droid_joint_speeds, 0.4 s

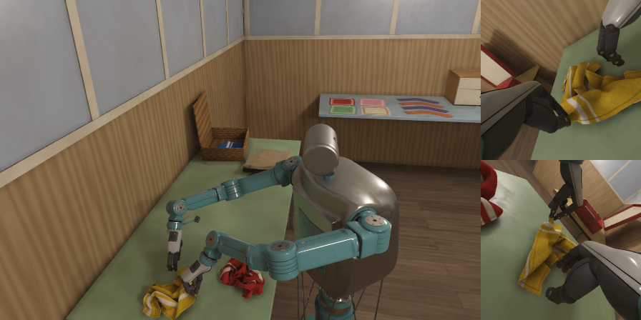R joints 70 33 -51 64 82 -68 -48, 634 -217 57, 5 -3 -100, 45 90 0, 45, tips 15 18 125, 21 78 126, 4 79 125. L joints 98 1 -106 71 55 -69 88, 608 -29 66, -1 0 -100, -100 -10 1, 0, tips 15 -39 125, 17 -53 126, 6 -45 63. Torso joints 253. Base. Camera 765 931 1040, -31 -85 -43, -93 36 -3

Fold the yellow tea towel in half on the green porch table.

[0.02, -0.04, 0.01, -0.11, 0.06, -0.06, -0.14, 0.70, 0.000, 0.002, 0.000, 0.000, -0.012, 0.000, 0.000, -0.011, 0.000, 0.00, 0.00, 0.00, 0.00, 0.00, 0.00, 0.00, 1.00, 0.000, 0.000, 0.000, 0.000, 0.000, 0.000, 0.000, 0.000, 0.000, 0.000, 0.000, 0.000, 0.000]
